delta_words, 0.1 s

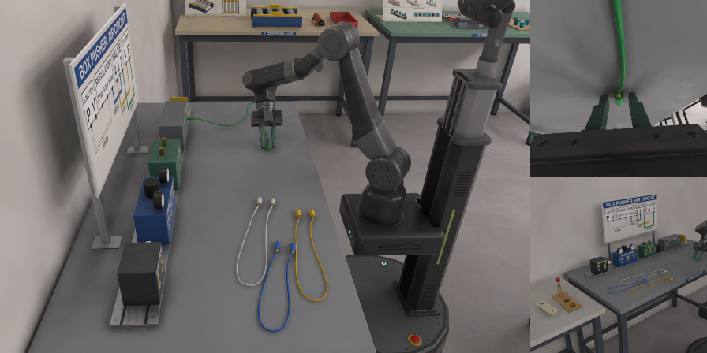R 33 774 1450, 9 77 -63, 99 0 14, 29. Base. Camera 791, 1 53 85, 100 -3 0

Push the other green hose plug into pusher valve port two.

R right 0 tipaway 0 close 29 B500500500
